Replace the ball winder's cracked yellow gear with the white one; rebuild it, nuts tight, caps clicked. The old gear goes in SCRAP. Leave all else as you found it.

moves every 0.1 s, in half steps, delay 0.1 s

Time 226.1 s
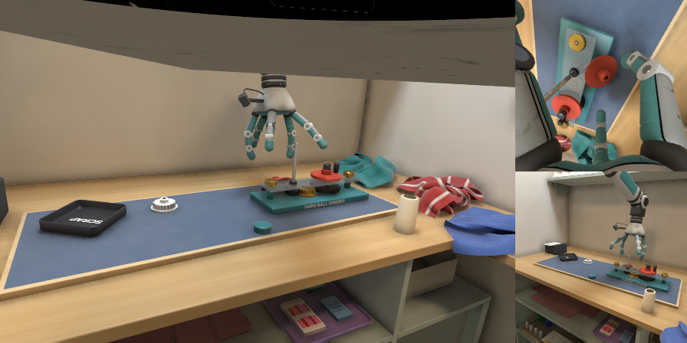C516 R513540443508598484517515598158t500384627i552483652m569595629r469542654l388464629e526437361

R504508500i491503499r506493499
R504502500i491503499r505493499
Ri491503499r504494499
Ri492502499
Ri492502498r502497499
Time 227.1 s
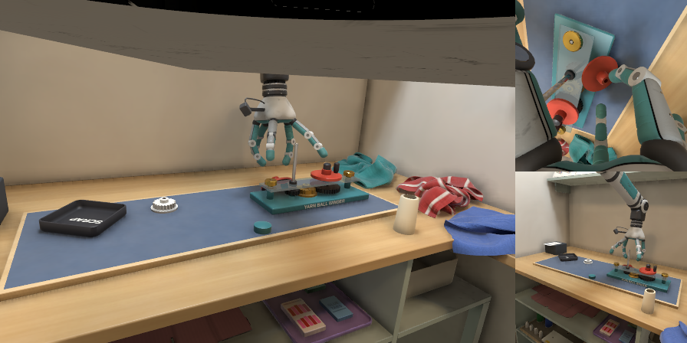C516 R513545443508598484516514598158t500384627i530490649m569595629r479529651l388464629e526441361

R505538492i499501499r501498499
R503530492i499500499r501499499
R504514494i499500499r501499499
Rr501499499
Rr501499499
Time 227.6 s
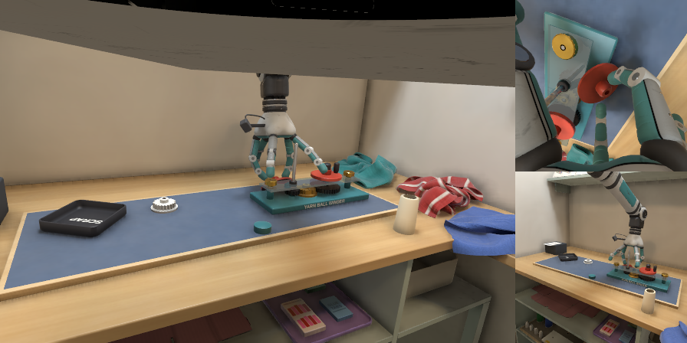C516 R514553442508598484516514598158t500384627i527491647m569595629r481526650l388464629e526445362

R502498498r501498499
R502500498r501498499
R502504496r501499499
R504508496r501499499
R504510496r501499499
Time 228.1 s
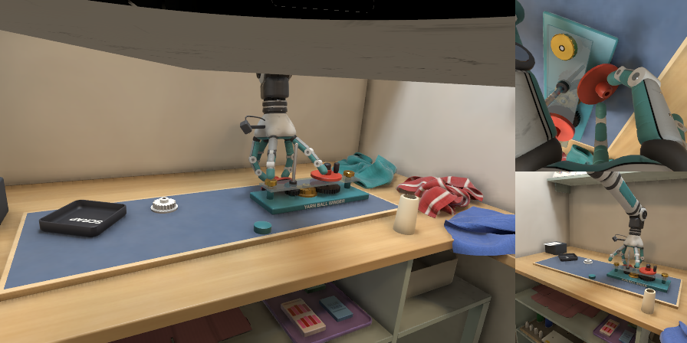C516 R514554442508598484516514598158t500384627i527491647m569595629r482524648l388464629e526445362

R504508498r501499499
R502504498
R502502496
hold
hold
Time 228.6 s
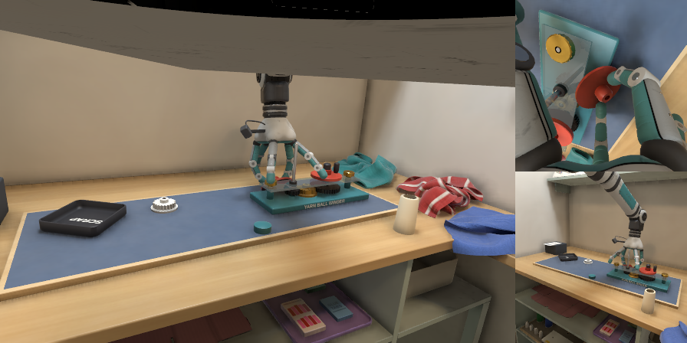C516 R514556441508598484516514598158t500384627i527491647m569595629r483523647l388464629e527447362

hold
hold
Ri497501501r502497501
hold
Ri497501501
Ri497501500r502497500
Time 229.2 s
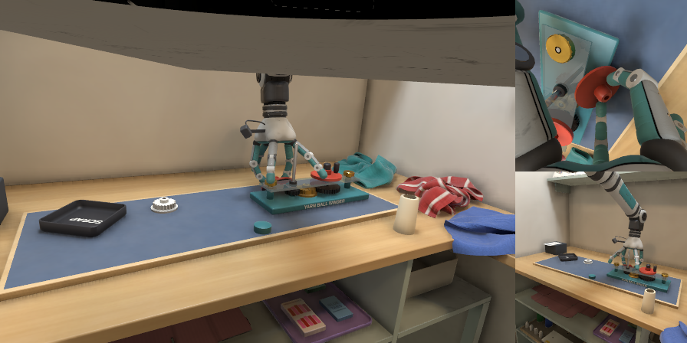C516 R514556441508598484516514598157t500384627i525492648m569595629r485521648l388464629e527447362

Ri496501500r502497500
Rr502497500
Ri496501500r501496500
Ri496501500r501496500
Ri496500500r500495500
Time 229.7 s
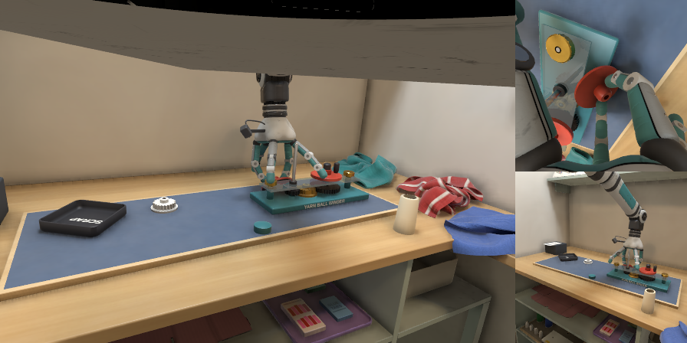C516 R514556441508598485516514598155t500384627i521494648m569595629r487519648l388464629e526447362

hold
hold
R504498494
R504496494
hold
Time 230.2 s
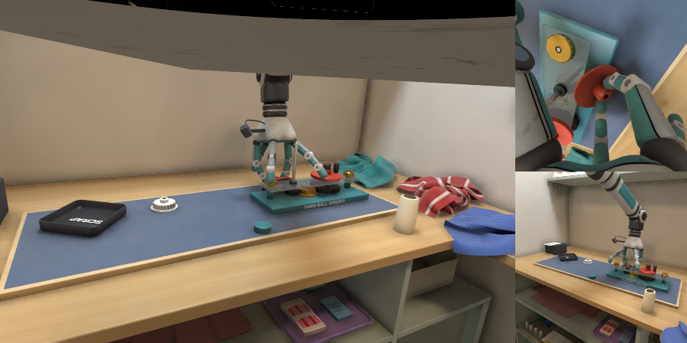C516 R514556441508598485516514598153t500384627i518494648m569595629r488516649l388464629e526447362

hold
Ri498500500r500498500
Ri498501500r501498500
Ri497501500r501497500
Rr502497499
Ri497501499
R504496498
R504492498r502497499
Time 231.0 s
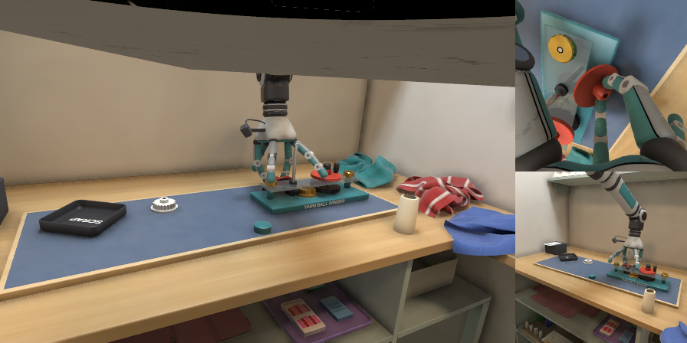C516 R514556441508598484516514598152t500384627i517493649m569595629r488515649l388464629e527446362

R502486498
R500482502
R496478506
R497478508
R498484504
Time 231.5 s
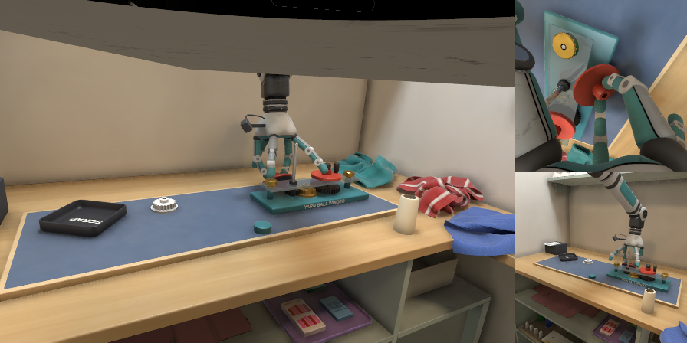C516 R514552442508598484516514598152t500384627i517493649m569595629r488514649l388464629e527445362

hold
hold
hold
R498492506502500502500
R491488517506502502500
R482484527510502505500
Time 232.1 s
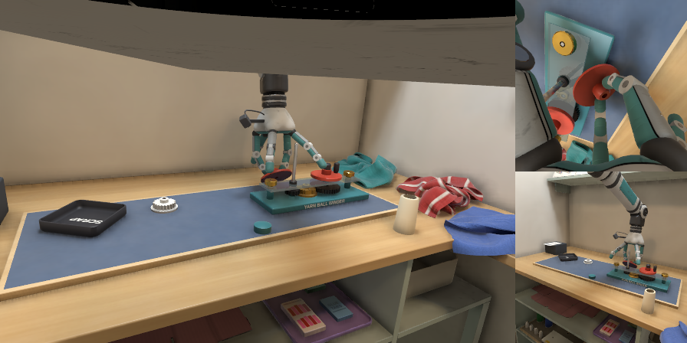C516 R513550444507599485516514598152t500384627i517493649m569595629r488514649l388464629e526446362

R472480534514500507500
R462480532514498507500
R453484523514500507500
R446490507512502507500
R443492490508506503500
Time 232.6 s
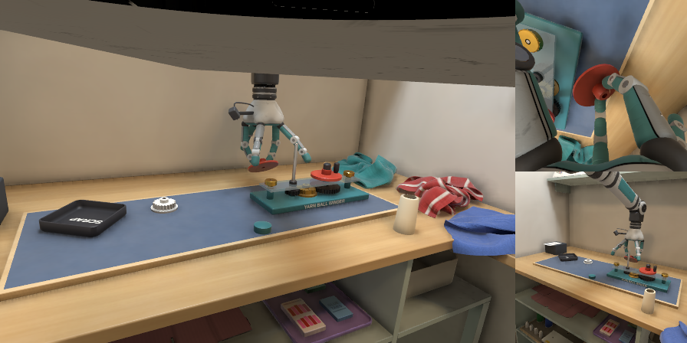C516 R504547452502600496516504599152t500384627i517493649m569595629r488514649l388464629e524447361

R442496474504514502500
R445502461502524502500
R453506459500532502500
R461510456500536500500
R471516456500538500500
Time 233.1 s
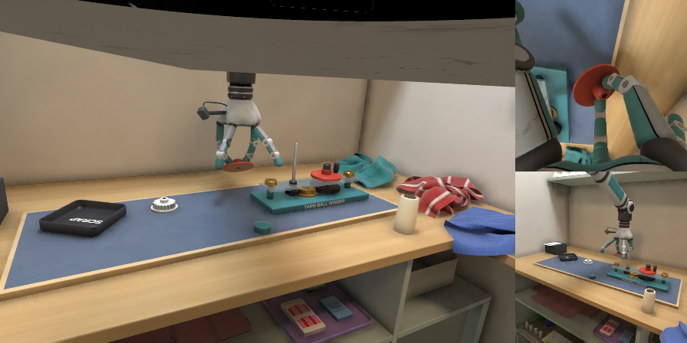C516 R489547446500600500533500595152t500384627i517493649m569595629r488514649l388464629e517438359

R477520457500538502500
R488524463500532502500
R494524470500522500500
R499524482
R500520494500502500500
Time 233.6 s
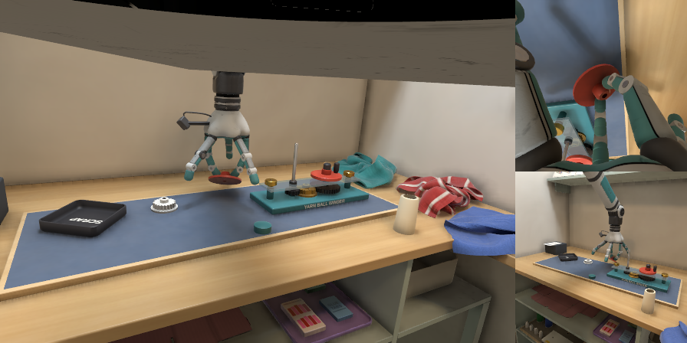C516 R483553436500600500560500580152t500384627i517493649m569595629r488514649l388464629e513433356

R502512498
R502506498
R504504494
R501506490
R501506488
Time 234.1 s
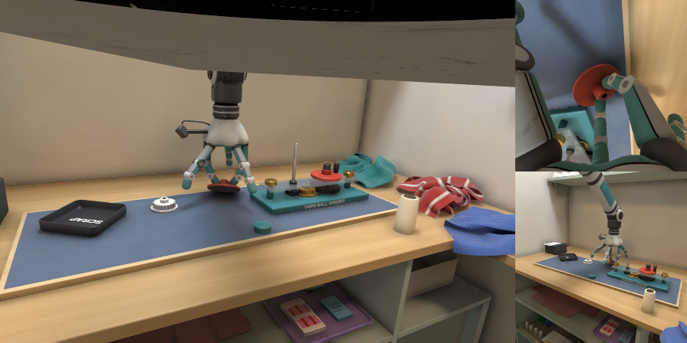C516 R483557435500600500560500580152t500384627i517493649m569595629r488514649l388464629e512435357

R501508488
R503508490
R503508490
R502508494500502500500
R502506494
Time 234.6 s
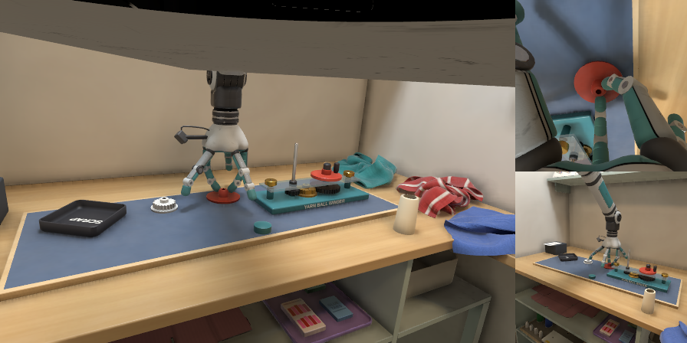C516 R483560433500600500560500580151t500384627i515494648m569595629r490512648l388464629e512435357

Rr501498500
Rr502497499
hold
hold
R502498498500498500500r501499500
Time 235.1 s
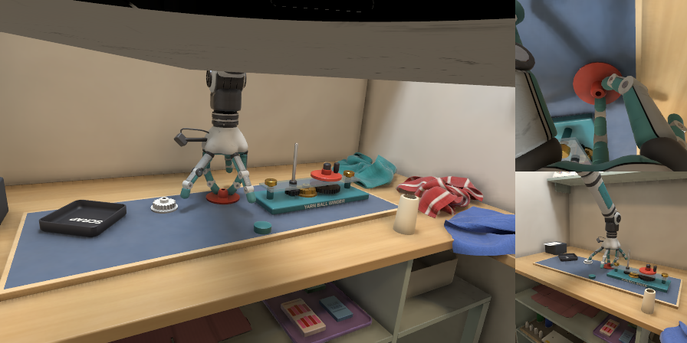C516 R483561432500600500561500579150t500384627i516494648m569595629r490512649l388464629e512436357

R502496498500496500500i500501500r500501500
R502488498t500501501m499499501l501500501
R502472498t500502502m499498502l502501502
R502448498t500503502m498498502l503501502
R502430498t500503502i501500499m498497502r500501499l503501502
